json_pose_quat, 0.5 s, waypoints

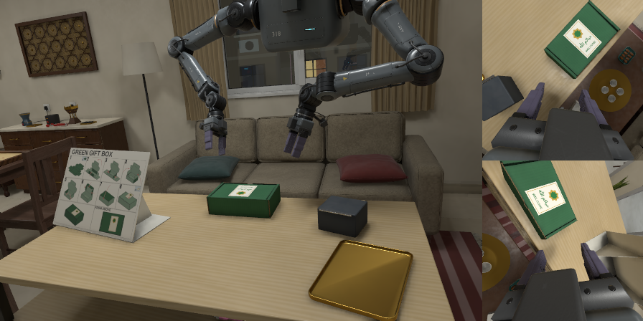R 297 -275 200, 54 24 -81, 84 -13 52, 70. L 276 41 201, 31 -28 -91, -73 -68 -4, 70. Base. Camera 1385 517 545, -81 -51 -29, -50 86 -10
{"right": {"position": [0.297, -0.275, 0.200], "rotation": [0.103, 0.692, 0.652, 0.292], "gripper": 0.070}, "left": {"position": [0.276, 0.041, 0.201], "rotation": [0.067, 0.894, -0.393, 0.204], "gripper": 0.070}, "base": [0.000, 0.000, 0.000]}

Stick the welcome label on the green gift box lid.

{"right": {"position": [0.297, -0.274, 0.200]}, "left": {"position": [0.275, 0.043, 0.201]}}
